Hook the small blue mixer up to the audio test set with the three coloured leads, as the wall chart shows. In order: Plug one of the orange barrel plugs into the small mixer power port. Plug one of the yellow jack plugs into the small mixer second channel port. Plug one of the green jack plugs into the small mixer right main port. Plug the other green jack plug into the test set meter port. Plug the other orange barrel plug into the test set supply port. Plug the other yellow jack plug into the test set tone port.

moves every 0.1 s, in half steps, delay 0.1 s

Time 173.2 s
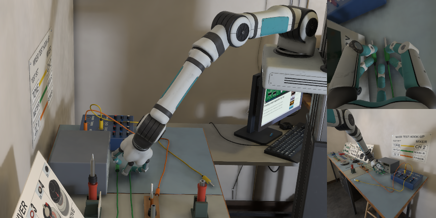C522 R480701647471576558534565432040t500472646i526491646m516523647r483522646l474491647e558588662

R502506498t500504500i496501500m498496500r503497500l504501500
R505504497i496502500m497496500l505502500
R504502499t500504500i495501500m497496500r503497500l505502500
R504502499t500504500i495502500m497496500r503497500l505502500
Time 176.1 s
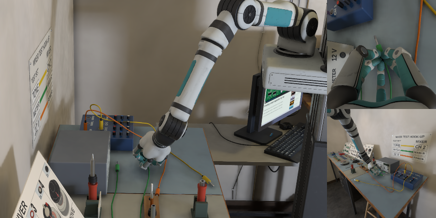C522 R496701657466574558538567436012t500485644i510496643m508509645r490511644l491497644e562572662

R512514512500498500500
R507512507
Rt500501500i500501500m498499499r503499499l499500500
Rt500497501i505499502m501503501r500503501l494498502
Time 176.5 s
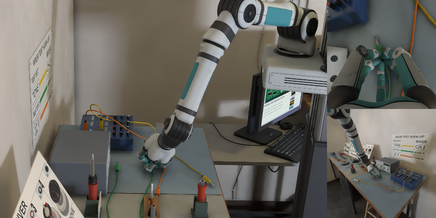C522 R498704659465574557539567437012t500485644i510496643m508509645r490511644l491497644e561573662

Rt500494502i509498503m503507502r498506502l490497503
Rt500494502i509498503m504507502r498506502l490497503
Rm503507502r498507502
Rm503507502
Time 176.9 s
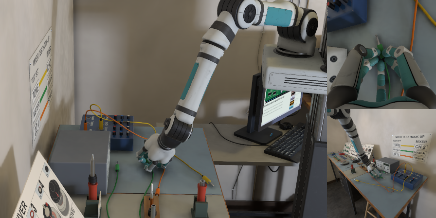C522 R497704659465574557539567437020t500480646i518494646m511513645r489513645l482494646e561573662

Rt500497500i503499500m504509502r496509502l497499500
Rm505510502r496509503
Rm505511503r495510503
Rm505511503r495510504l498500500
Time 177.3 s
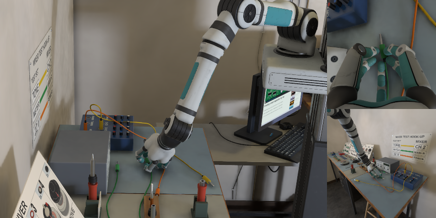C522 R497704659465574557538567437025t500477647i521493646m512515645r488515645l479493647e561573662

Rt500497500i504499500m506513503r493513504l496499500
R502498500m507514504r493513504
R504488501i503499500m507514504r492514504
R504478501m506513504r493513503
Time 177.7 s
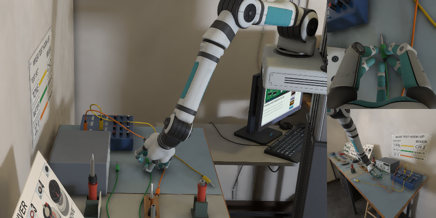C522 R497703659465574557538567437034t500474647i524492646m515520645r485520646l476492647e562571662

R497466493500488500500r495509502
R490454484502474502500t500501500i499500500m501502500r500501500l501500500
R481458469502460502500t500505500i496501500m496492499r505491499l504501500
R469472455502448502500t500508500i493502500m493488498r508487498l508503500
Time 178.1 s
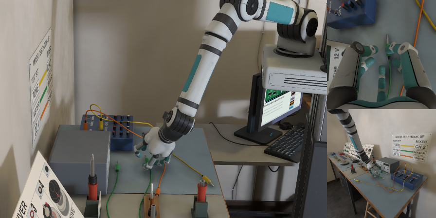C522 R495695656457574552546568443049t500475647i525492646m520530648r480529648l475492647e564564663

R460488447501444504500t500510500i490503500m492487499r508486499l510503500
R458498445501442504500t500511500i489504500m492488499r508488499l511504500
R459508449502446502500t500505500i495502500m493489500r508489500l506502500
R462512458502454502500t500505499i495502499m496494499r504495499l506502499
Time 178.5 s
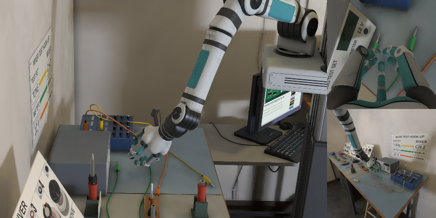C522 R486693643438572531564569468018t500486647i515495647m511516647r489514647l486495647e565563663

R466516468500462502500t500502500i496501500m496495499r503495499
R473516480500470502500t500502499i497501499m498497498r502497498l504501498
R480512489500480502500t500505498i493502496m495494496r505493496l508502496
R486508496500488502500t500501500i498500500m499498500r501499500l502500500
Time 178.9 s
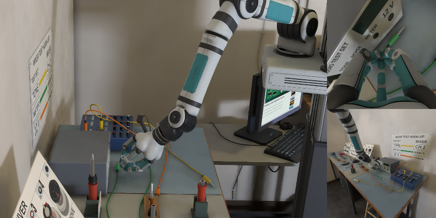C522 R478697636431571514570570487008t500489646i512497647m508511646r493510647l489496647e562567664

R494504499t500502499i497501498m499498499r502497498l503501498
Rt500503499i495501498m498497498r503496498l504502498
Rt500501500i499500500m499498500r500499500l501500500
Rl501500500
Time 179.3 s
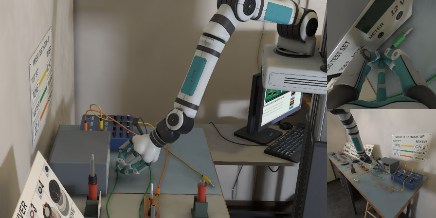C522 R477698635430571512570571489007t500489647i511497647m507510647r493509647l489496647e561567664

R501498504i499500500
R493504507r501499499
R482512509
R479518507
R481518503
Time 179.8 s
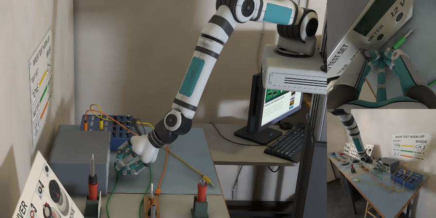C522 R474700637430571512570571489008t500488647i512496647m507510647r493509647l488496647e559571665

R490514500
R496510501
R500506502
R504504503m498499499
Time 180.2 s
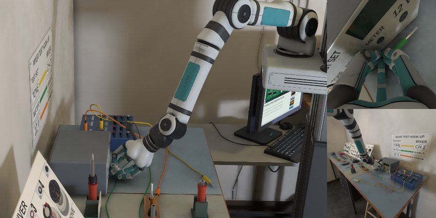C522 R471704636430571512570571489007t500488647i512496647m507509647r493509647l488496647e558574665

R508504501
R516504502498500498500
R528502504
R538502506499500496500m498501500
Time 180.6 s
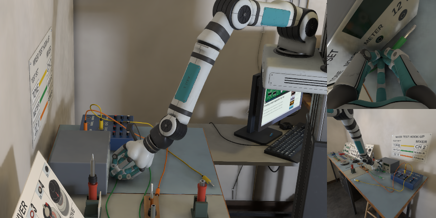C522 R473704637431571511570570488005t500488648i512495648m507507646r493507646l488495648e559573665

R543500507499500494500
R547500507m498502500r502502501
R545502507501500496500
R543502507501500496500m497502500
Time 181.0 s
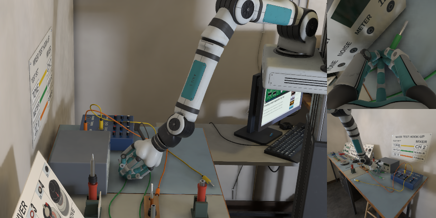C522 R482704637433573511572568488006t500488648i512495648m507508646r493507647l488495648e561569664

R540502506r503502500
R534502505r503503500
R524496504
R514488504t500501499i499501499m497503500r503504500l501501499
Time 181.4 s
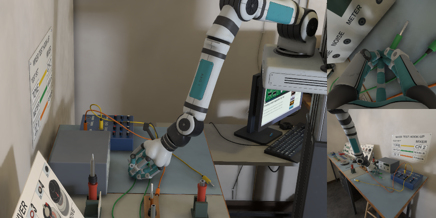C522 R488704638433574511573567488006t500488648i512495648m507508646r493507647l488495648e563566663

R508476503500504498500t500497499i502500499m501506500r500506500l498500499
R503466505500512500500t500494499i506498499m504507500r497506499l494498499
R499462508500520500500t500490499i509497499m506507499r495507499l491497499
R498464510500526500500t500489500i511496500m507508500r493507500l489497500
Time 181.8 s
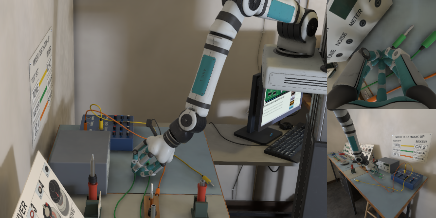C522 R489699639435574515572567484016t500484646i514495646m508514647r492514647l486495646e565562663

R498470512500530500500t500491500i509497500m506506500r494506500l491497500
R498474512500532500500
R496480512500532500500
R496482514500530500500r499501500
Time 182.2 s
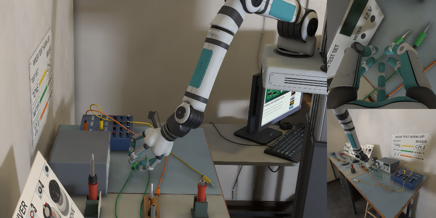C522 R488693641440574529567567467034t500474646i524492646m514520646r486520646l476492646e566561663

R498486512500528500500
R498488510500524500500
R501492508502520500500
R501492508500516502500
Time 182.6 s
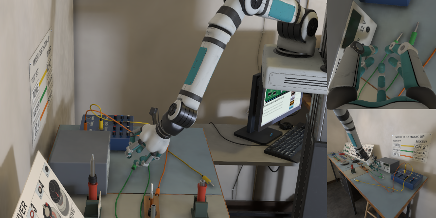C522 R487690644447575541559567455035t500474646i525492646m515521646r485521646l475492646e565563662

R499494504500512502500
R501496504500508500500
R502498502
hold
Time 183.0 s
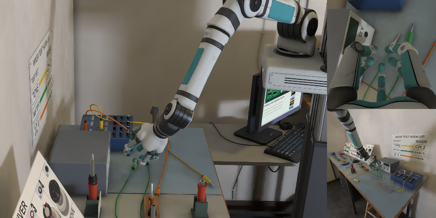C522 R487690645451574545555567450035t500474646i525492646m515521646r485521646l475492646e565564662

hold
R501490504500508500500t500499500i502500500m501502500r499502500l499500500
R503482507500516500500t500498500i502499500m502502500r498502500l498499500
R502480512500524500500m502502500
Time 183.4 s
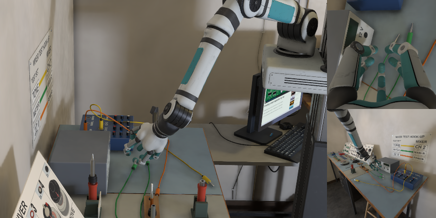C522 R487689645453574547553567448037t500473646i525492646m515521646r485521646l475492646e565564662

R501482516500532500500
R503490521500538500500
R502496525500542500500
R502500525500542500500
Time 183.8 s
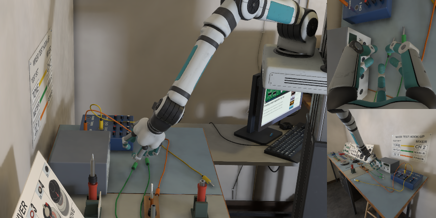C522 R488686649466574557538567436040t500472646i527491646m517523646r483523646l473491646e562569663

R503504521500536500500
R503506517500528500500
R502508512500522500500
R503510509500516500500
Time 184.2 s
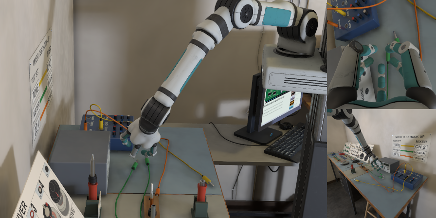C522 R488688653482575564521567428040t500472646i527491646m517523646r483523646l473491646e559576664

R501510504
R502504502502502502500
hold
R502496502500500500500
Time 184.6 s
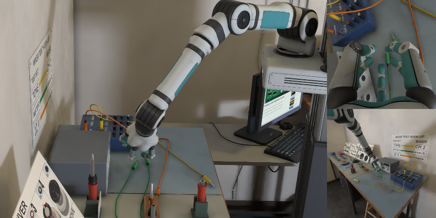C522 R488689654485574566516567428040t500472646i527491646m517523646r483523646l473491646e558578664

R502498502
hold
R500506500498500500500
R496512497
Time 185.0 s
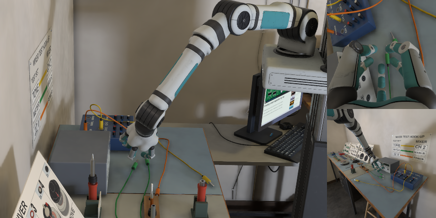C522 R488690654485574565516567428040t500472646i527491646m517523646r483523646l473491646e558579664

R492520497498500500500
R488526496
R488530496496500499500
R490530496
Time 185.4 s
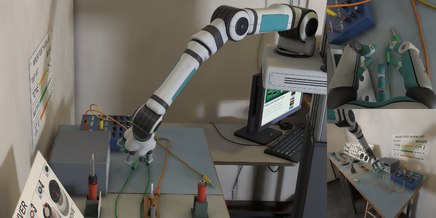C522 R486695652486575564517566427040t500472646i527491646m517523646r483523646l473491646e557586664

R494526499
R498520502
R502512502
R502508500t500501500i499501500m499499500r501499500l501500500
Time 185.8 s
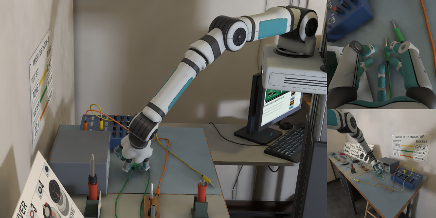C522 R484701652486576564517565426040t500472646i527491646m517523646r483523646l473491646e556592664

R503506496t500504500i496502500m497496500r503496500l504501500
R505504497
R505502497t500504500i496501500m497496500r503496500l504502500
R502502498t500504500i496501500m497496500r503496500l504502500
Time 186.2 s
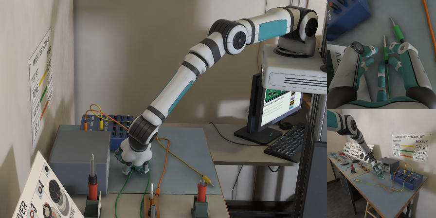C522 R484703651486576564517565426033t500475646i524493646m514520646r486519646l476492646e557595664

R502500498t500504500i496501500m497496500r503496500l504502500
R504500501t500504500i496501500m497497500r503497500l504501500
R504502501t500504500i496501500m497497500r502497500l504501500
R504502501t500501499i497501499m498498499r502498499l502501499
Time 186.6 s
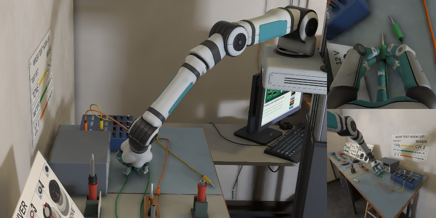C522 R484703650486576563517565426023t500480646i519494646m512515646r489515646l480494646e557596664

R504502499t500505498i493502497m495494497r505494497l507502497
R502502498m496496497
R502500500502500502500i494502497m496496497l506502497
R502498502504500503500i498501499m497498498l502501499
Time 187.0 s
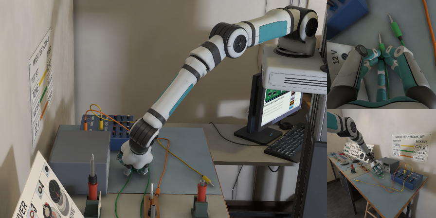C522 R484704650486576564517565426013t500485645i513495644m510510645r491510645l486495644e557597663

R504498501i498501499m496498498r504498498l502501499
R504498501502500500500t500501499
Rm496498498r504497498
hold
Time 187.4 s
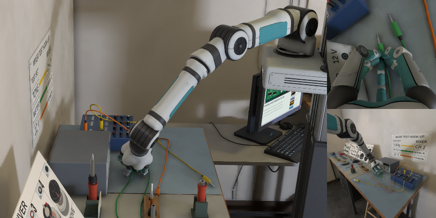C522 R484704650485574565516567428011t500486644i512496643m510510644r491510645l488496643e558599663

Rt500501500
Rm496498498
hold
R502492502
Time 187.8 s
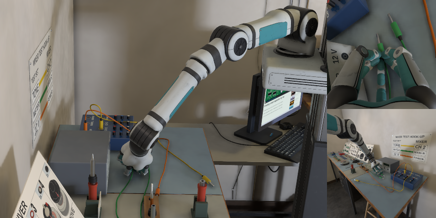C522 R484705650485574565516567428011t500486644i512496643m510510644r491510645l488496643e558599663

R502484502i498501500l502501500
R502470502
R502456500i498501499m496497498
R504450501t500501500m495497498
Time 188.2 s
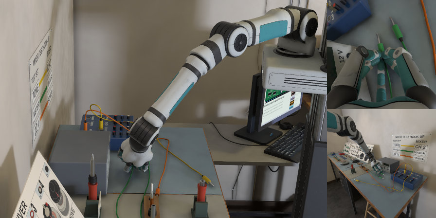C522 R484699650485574565516567428011t500486644i511496644m510510644r491510645l489496644e557593663

R504450503
R502456502r504497498
R502468502l502501499
R502482502t500501499i498501499
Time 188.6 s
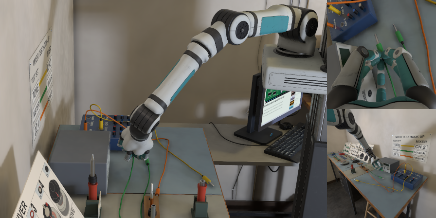C522 R484690650485574565516567427010t500487644i511496643m509509645r491509645l489496644e558585663

hold
hold
hold
hold
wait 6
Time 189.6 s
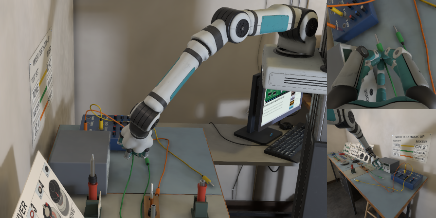C522 R484690650485574565516567428010t500487644i511496643m509509645r491509645l489496644e558584663

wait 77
R505486517498500500500
R507472533496502501500
R504458553487504504500
R505452570479508507500
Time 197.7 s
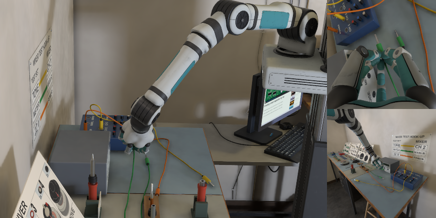C522 R485685656485577562514564424010t500487644i511496643m509509645r491509645l489496644e557573667

R503446585470512509500
R501444595464516511500
R498446601460518512500
R494452602457518514500
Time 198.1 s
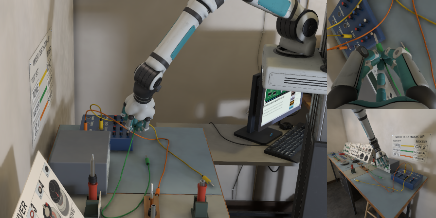C522 R484674676484590541501542409010t500487644i511496643m509509645r491509645l489496644e559546685

R490460600457518514500
R487464595457518514500
R482470590457516514500
R478474586458516512500
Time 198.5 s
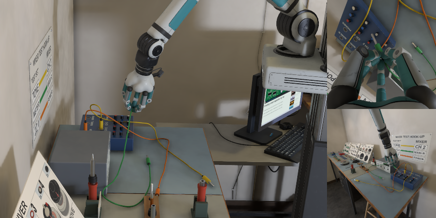C522 R481667696477597513485509402010t500487644i511496643m509509645r491509645l489496644e563532705

R480480574464514511500
R481486560470512511500
R482490552472512510500
R480492550472512508500
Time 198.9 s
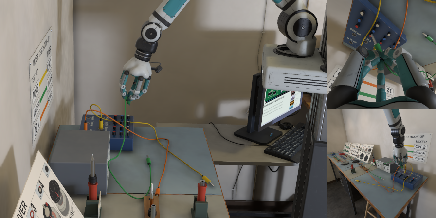C522 R475663711469594489474481405010t500487644i511496643m509509645r491509645l489496644e564529718

R476494549472510508500
R472496548472510510500
R463500553468512511500
R453506557462514512500
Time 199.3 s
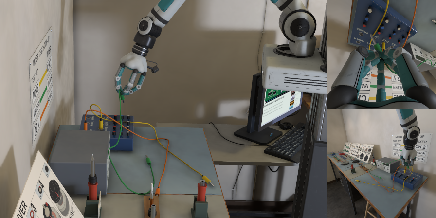C522 R469663720462589474469461413010t500487644i511496643m509509645r491509645l489496644e561532728

R436516557459516514500
R423524553459518514500
R421530538464514513500
R426534521472510510500
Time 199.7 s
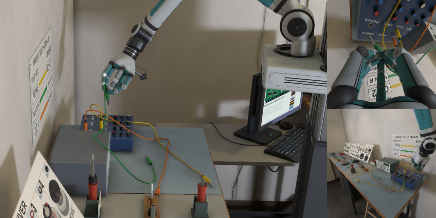C522 R452668731450574455465435433010t500487644i511496643m509509645r491509645l489496644e552548740

R440530507483508507500
R454524499491504505500
R468516497495502503500
R480512497
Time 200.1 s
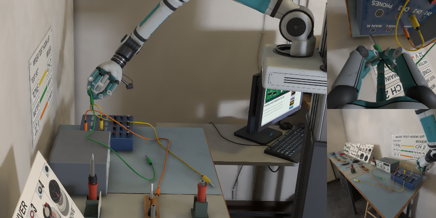C522 R440674731446568450465428440010t500487644i511496643m509509645r491509645l489496644e546561743

R490504498
R498500500
hold
hold
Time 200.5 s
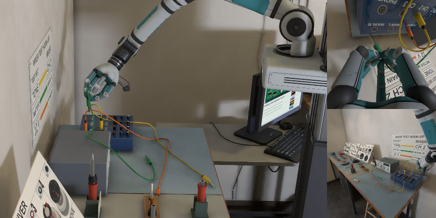C522 R439675731446568450465428440010t500487644i511496643m509509645r491509645l489496644e545562743

hold
hold
hold
hold
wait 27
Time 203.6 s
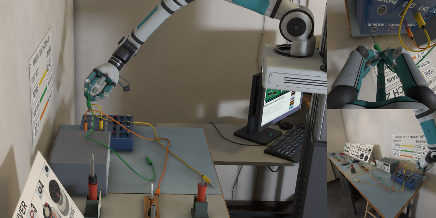C522 R439675731446568450465428440010t500487644i511496643m509509645r491509645l489496644e545562742

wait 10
R502500500492500501500
R502502500482500501500
R504504503477498503500
R504502503479498505500
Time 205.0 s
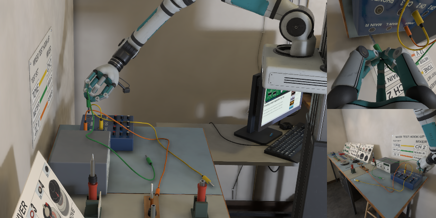C522 R439675731446562443466422448010t500487644i511496643m509509645r491509645l489496644e544566745

R504504503479498505500
R504504501479498503500
hold
R502498500
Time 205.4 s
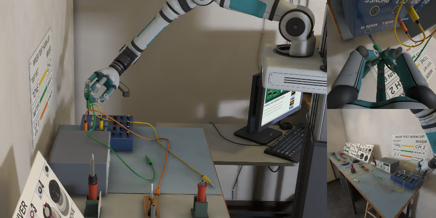C522 R439676731445553435468415458010t500487644i511496643m509509645r491509645l489496644e543572748

hold
hold
hold
R502500500498500500500
R502504500
